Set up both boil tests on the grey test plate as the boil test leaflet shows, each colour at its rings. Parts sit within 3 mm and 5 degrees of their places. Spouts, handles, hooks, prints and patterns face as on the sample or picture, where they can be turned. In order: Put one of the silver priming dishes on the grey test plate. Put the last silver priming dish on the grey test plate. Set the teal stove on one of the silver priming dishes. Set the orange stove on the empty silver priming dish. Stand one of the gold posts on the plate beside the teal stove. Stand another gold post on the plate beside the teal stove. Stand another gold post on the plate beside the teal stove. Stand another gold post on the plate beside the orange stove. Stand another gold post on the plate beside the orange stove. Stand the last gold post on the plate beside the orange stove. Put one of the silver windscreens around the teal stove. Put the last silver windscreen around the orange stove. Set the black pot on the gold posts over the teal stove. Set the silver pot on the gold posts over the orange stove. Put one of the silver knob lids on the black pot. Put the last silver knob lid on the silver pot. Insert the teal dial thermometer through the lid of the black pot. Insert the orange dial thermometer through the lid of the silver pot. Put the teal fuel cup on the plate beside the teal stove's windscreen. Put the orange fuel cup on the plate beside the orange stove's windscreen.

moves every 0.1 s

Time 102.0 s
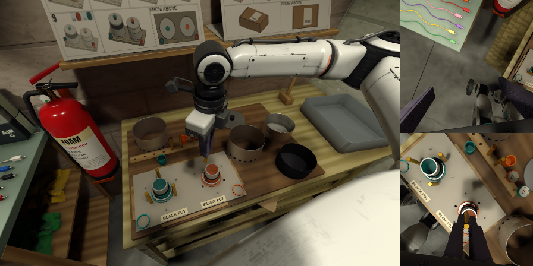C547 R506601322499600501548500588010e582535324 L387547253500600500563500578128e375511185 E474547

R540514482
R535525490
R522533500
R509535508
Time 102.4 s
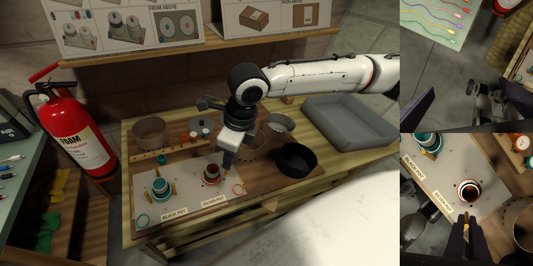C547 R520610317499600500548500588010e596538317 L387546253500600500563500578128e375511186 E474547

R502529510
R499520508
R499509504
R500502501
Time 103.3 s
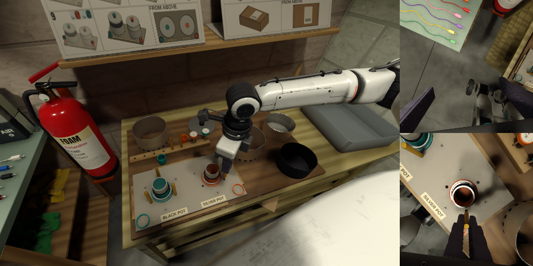C547 R521621320500600500548500588010e595542318 L387546253500600500563500578128e375511186 E474547

R499508500
R500506500
R500506500
R500507500
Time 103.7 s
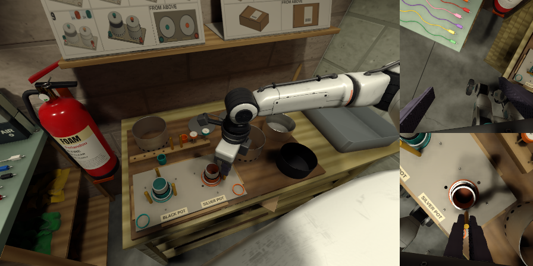C547 R521624320500600500548500588010e595543318 L387546253500600500563500578128e375511186 E474547

R500506500
R500505500
hold
hold
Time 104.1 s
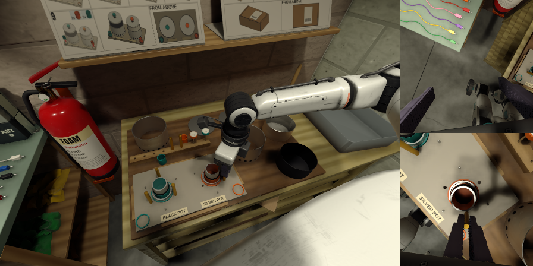C547 R521626320500600500548500588010e594544318 L387546253500600500563500578128e375511186 E474547

R500500500500500500511
hold
hold
hold
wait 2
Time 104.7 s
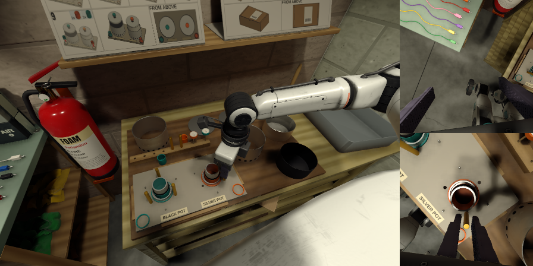C547 R521626320500600500548500588021e594544318 L387546253500600500563500578128e375511186 E474547

R500498500
R500485500
R498471501e499487501
R488471508500502500500e492487506
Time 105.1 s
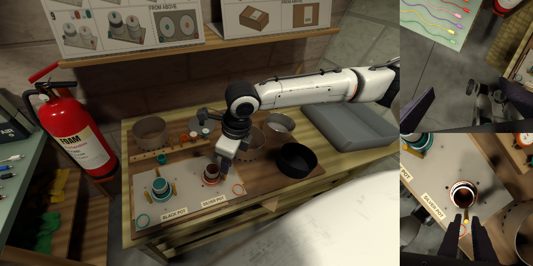C547 R519618321499600500548500587021e595541318 L387546253500600500563500578128e375511186 E474547

R476477515500504501500e481492511
R465483522501508502500e470493515
R458487528503513503500
R456490529504516504500
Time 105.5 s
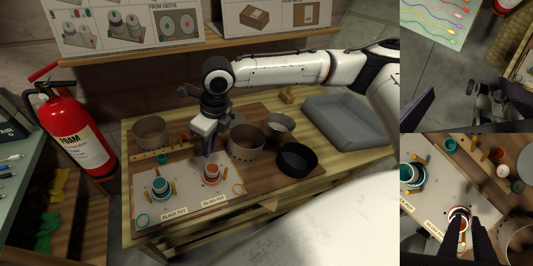C547 R503610332496600503561500579021e583537324 L387546253500600500563500578128e375510186 E474547

R457493529504517505500
R457496529504518505500
R456497530505518505500
R456499530505515504500e460498506
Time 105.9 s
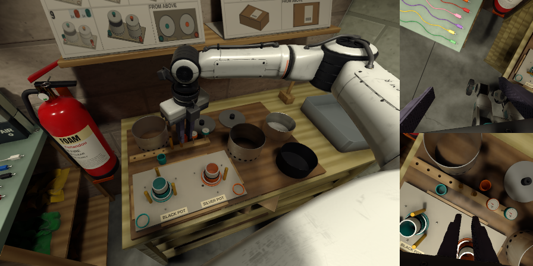C547 R484608344492599511580500560021e566538328 L387546253500600500563500578128e375510186 E474547

R459502528504512503500
R468507522503507502500
R478511514502503501500
R490508508
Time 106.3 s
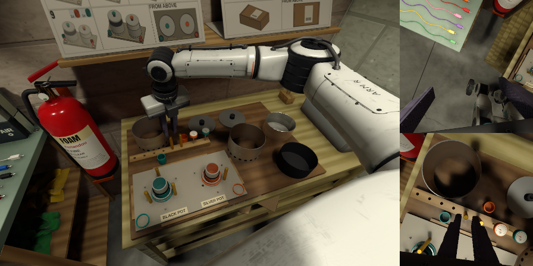C547 R472611353492599514586500552021e551539329 L387546253500600500563500578128e375510186 E474547

hold
hold
R500500500
R500501500
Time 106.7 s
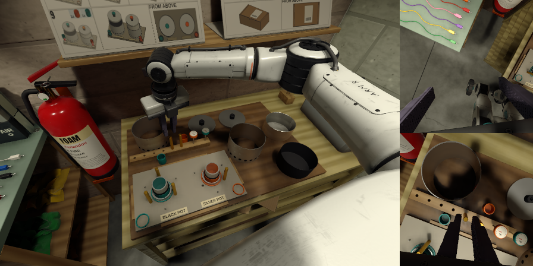C547 R472611353491599515585500552021e551539329 L387546253500600500563500578128e375510186 E474547

R500507499
R500514499
R500520500
R500523501
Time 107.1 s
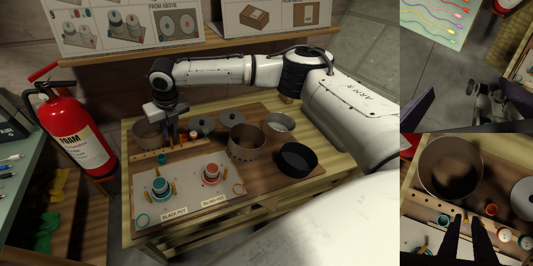C547 R472618353491599515585500552021e551542328 L387546253500600500563500578128e375510186 E474547

R500519500
R500511500
hold
R500501500
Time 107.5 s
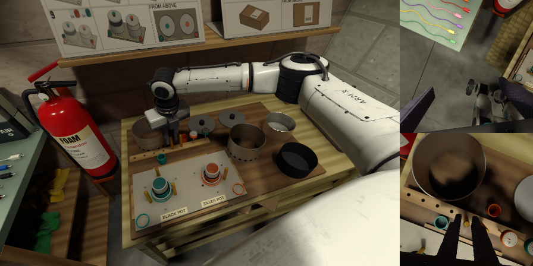C547 R472623353491599515585500552021e550545328 L387546253500600500563500578128e375510186 E474547

R500500500500500500479
hold
hold
hold
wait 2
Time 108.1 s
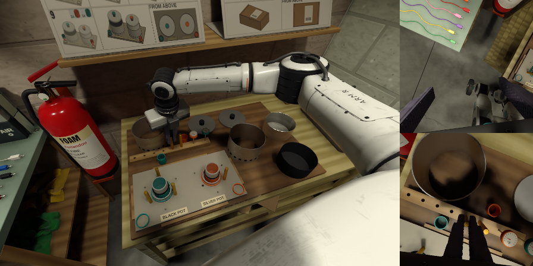C547 R472623353491599515585500552010e550545328 L387546253500600500563500578128e375510186 E474547

R500498500
R500489500
R502479499
R512477494e516487501
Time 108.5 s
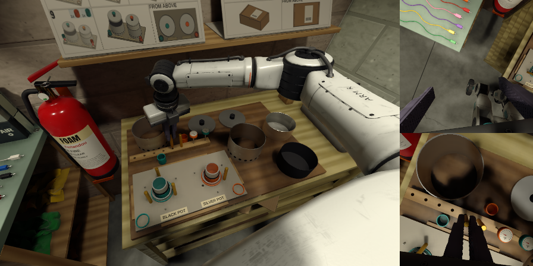C547 R473617352491598515585500552010e551543328 L387546253500600500563500578128e375511186 E474547

R523482488e526486501
R533488482
R540495478
R542499477
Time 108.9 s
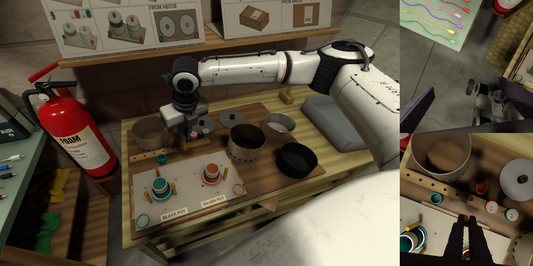C547 R488612344491598516585500552010e566539328 L387546253500600500563500578128e375511186 E474547

R542504477
R538508478
R532511481
R522512488
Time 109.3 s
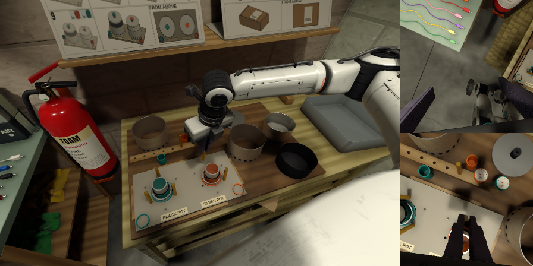C547 R503616335491598515585500552010e583541324 L387546253500600500563500578128e375511186 E474547

R513512493
R506508497
hold
hold
hold
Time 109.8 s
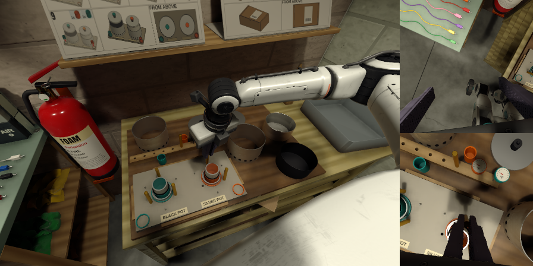C547 R506619334491599515585500552010e586542322 L387546253500600500563500578128e375511186 E474547

R501504499e501498500
R501508499
R501508500
R501507500
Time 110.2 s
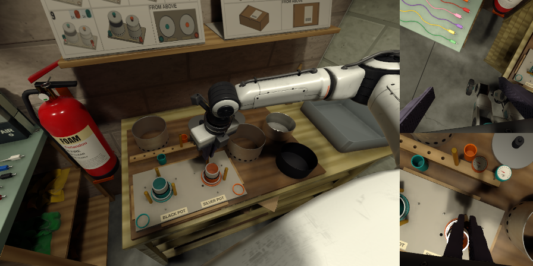C547 R506622334491599515585500552010e586542322 L387546253500600500563500578128e375511186 E474547

R500507500
R500507500
R500506499500500500500
R500505499
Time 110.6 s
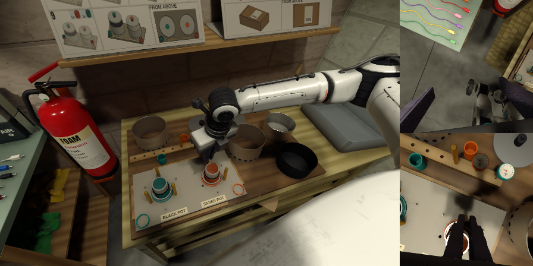C547 R506624334491598515585500552010e586544322 L387546253500600500563500578128e375511186 E474547

hold
hold
hold
R500500500499500500511
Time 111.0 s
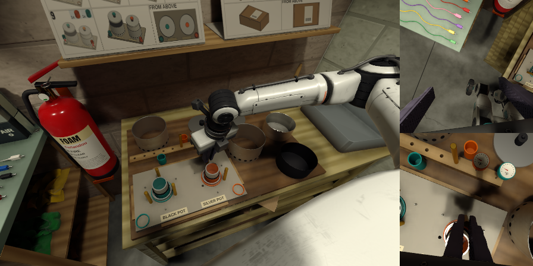C547 R506625334491598515585500552010e586544322 L387546253500600500563500578128e375511186 E474547

hold
hold
hold
hold
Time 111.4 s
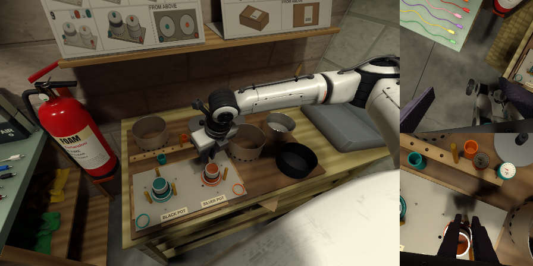C547 R506625334491598515585500552021e586544322 L387546253500600500563500578128e375511186 E474547

hold
R500492500
R500477500
R495469504500501500500
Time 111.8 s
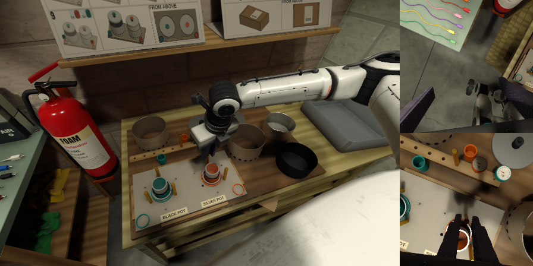C547 R506619334491598515586500552021e586542322 L387546253500600500563500578128e375511186 E474547

R487471512500503500500
R476477521500507500500
R466482529500511500500e460489513
R461488533500513500500
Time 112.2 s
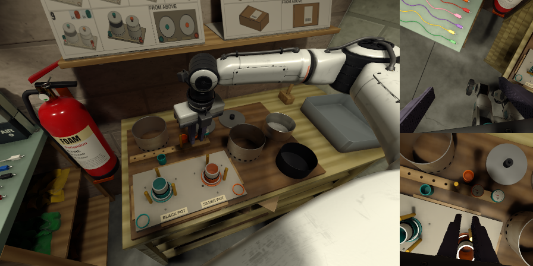C547 R494609345493599516591500540021e576538326 L387546253500600500563500578128e375511186 E474547

R461495534500513500500
R468503529501510500500
R477509520501506500500
R487510512
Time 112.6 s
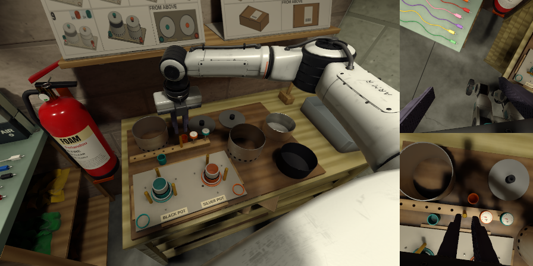C547 R481611355496599516596500528021e558539329 L387546253500600500563500578128e375511186 E474547

R495506505
hold
hold
hold
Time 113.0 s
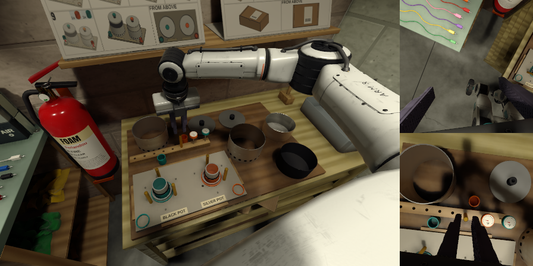C547 R480612356495599516596500529021e557540329 L387546253500600500563500578128e375511186 E474547

R500507500
R500514500
R500521500500501500500
R500524500
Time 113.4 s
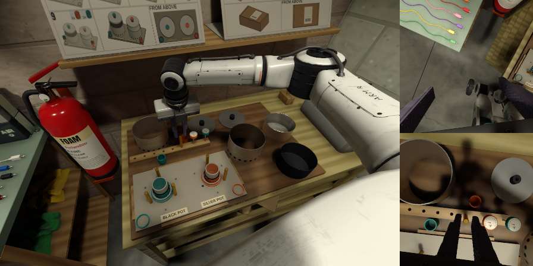C547 R481619356495599516596500528021e557542329 L387546253500600500563500578128e375511186 E474547

R500518500
R500510500
R500504500
hold
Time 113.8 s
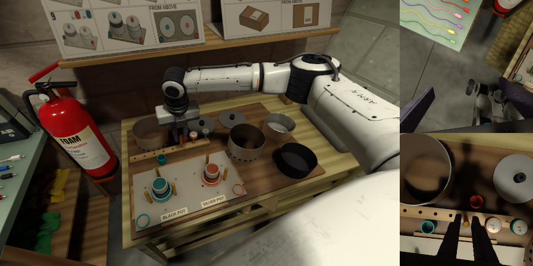C547 R481623356495599517596500528021e556545328 L387546253500600500563500578128e375511186 E474547

hold
R500500500500500500479
hold
hold
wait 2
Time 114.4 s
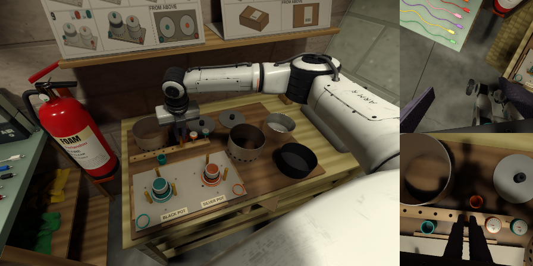C547 R480623356495598517596500528010e556545328 L387546253500600500563500578128e375511186 E474547

hold
R500498500
R500489500e501490501
R501480498e504486501
R506478489500502500500
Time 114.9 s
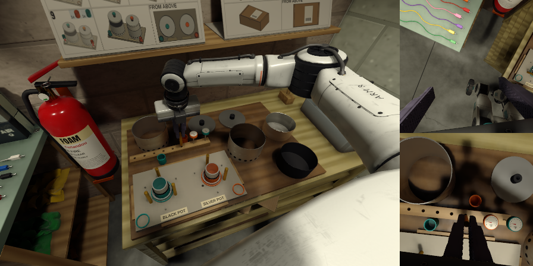C547 R481617355495598517596500527010e557542329 L387546253500600500563500578128e375511186 E474547

R511482478500506500500
R515488471500511500500
R517493468500514500500
R517498469499516500500
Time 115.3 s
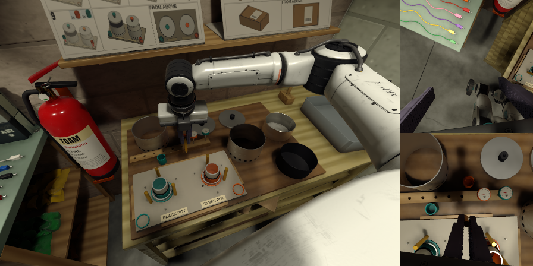C547 R488612342498598518599501510010e563539328 L387546253500600500563500578128e375511186 E474547

R515500471499517500500
R514501473499517499500
R514502474499516499500e505498500
R515503472499516500500
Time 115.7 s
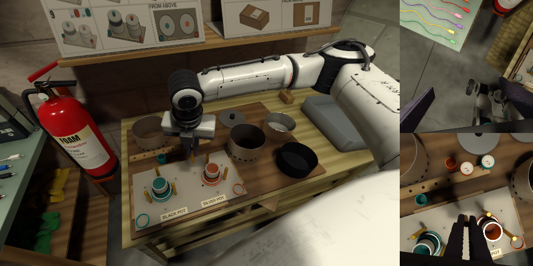C547 R494612330502598517599500485010e566538328 L387545253500600500563500578128e375510186 E474547

R515504471500516500500
R515507470500514500500
R515510470499512500500
R511511478499508500500
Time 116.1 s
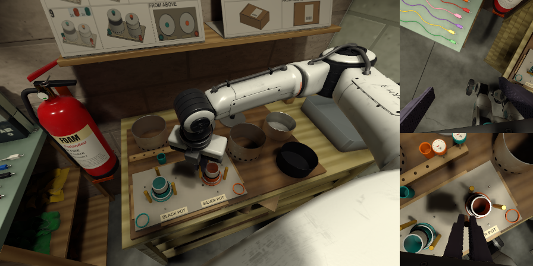C547 R500615317505598517594501465010e568541328 L387545253500600500563500578128e375510186 E474547

R507511487
R503507494
hold
hold
R500500500
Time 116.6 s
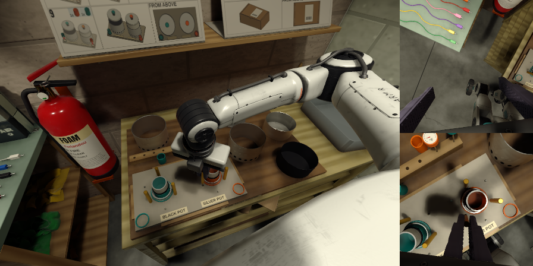C547 R502618315506599516593500464010e569543327 L387545253500600500563500578128e375510186 E474547

R500501500
R500504500
R501508500
R501508500
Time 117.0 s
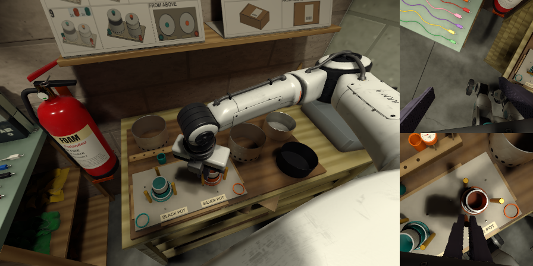C547 R502620315506599516593500464010e569544327 L387545253500600500563500578128e375510186 E474547

R500506500
R500506500
R500507500
R500507500
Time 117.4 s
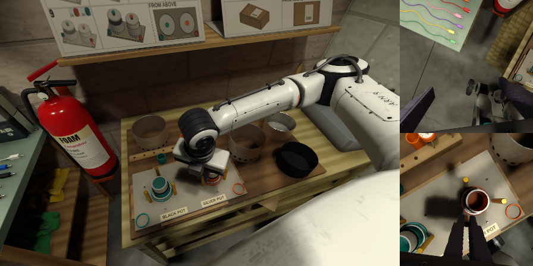C547 R502623315506599516593500464010e569546327 L387545253500600500563500578128e375510186 E474547

R500505500
hold
hold
R500501500500500500511
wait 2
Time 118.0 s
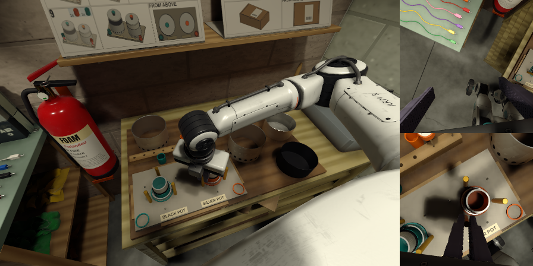C547 R502624315506599516593500464010e569546327 L387545253500600500563500578128e375510186 E474547

hold
R500498500
R500484500
R501471502
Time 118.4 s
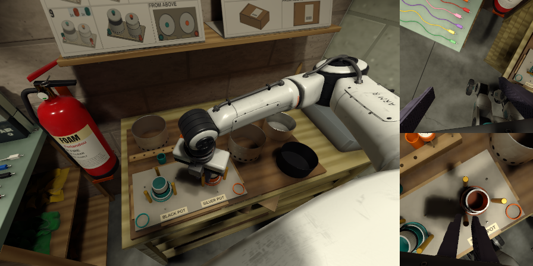C547 R502621315506599516593500464021e569545327 L387545253500600500563500578128e375510186 E474547

R510473508
R520481516500498500500
R529487524499494500500
R536490528497491500497e548488484
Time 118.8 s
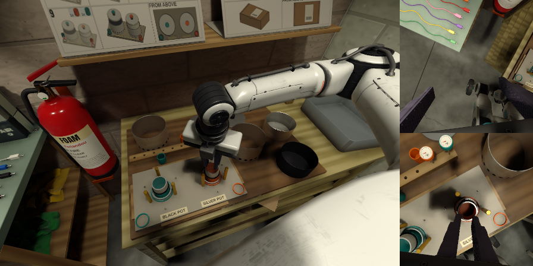C547 R510612321505599516595501468021e580540324 L387545253500600500563500578128e375510186 E474547

R538493530496488500500
R538495531496485501500
R537497530496484500500
R537498529496483500500
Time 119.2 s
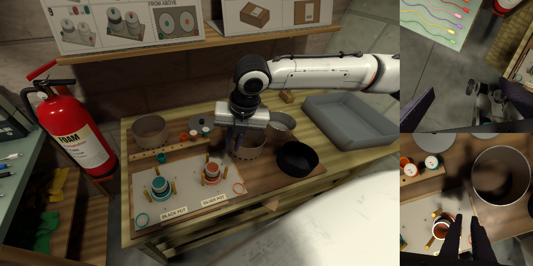C547 R527608335501600510599500489018e600537314 L387544253500600500563500578128e375510186 E474547

R537499529496483500500
R538499529497483499500
R538500530497484499500e513497488
R539502530497485499500e509497492
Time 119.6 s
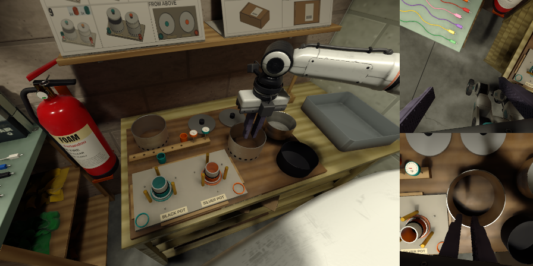C547 R544609348499600503599501514018e609537307 L387545253500600500563500578128e375510186 E474547

R538504529497488498500e506499494
R534505527498492499500
R526508521500495499500
R517510514
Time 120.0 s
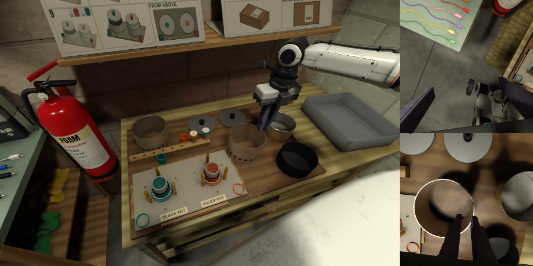C547 R559611359499600500596501527018e611538305 L387545253500600500563500578128e375510186 E474547

R508507507
hold
R500500500
hold
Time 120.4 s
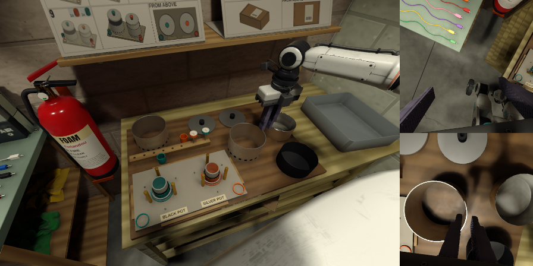C547 R561613361500600500596500528018e611538305 L387545253500600500563500578128e375510186 E474547

R500501500
R500506500
R499513500
R499519500499499500500
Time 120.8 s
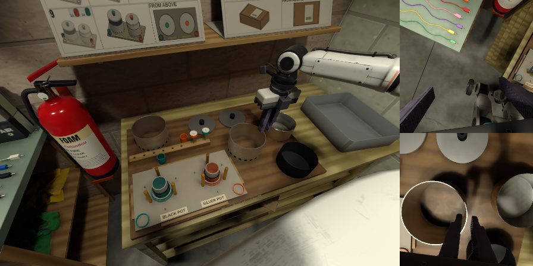C547 R560617361500600500596500528018e611539305 L387545253500600500563500578128e375510186 E474547

R500522500
R500518500
R500510500
R500504500
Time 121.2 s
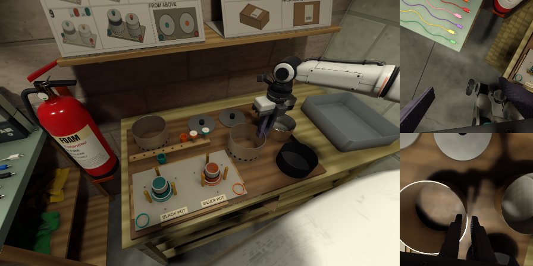C547 R561624361500600500596500528018e610541306 L387545253500600500563500578128e375510186 E474547

hold
hold
R500500500501500500494
hold
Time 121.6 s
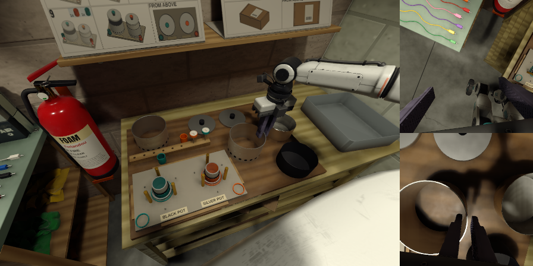C547 R561624361500600500596500528018e610541306 L387545253500600500563500578128e375510186 E474547

hold
hold
hold
R500500500499500500496
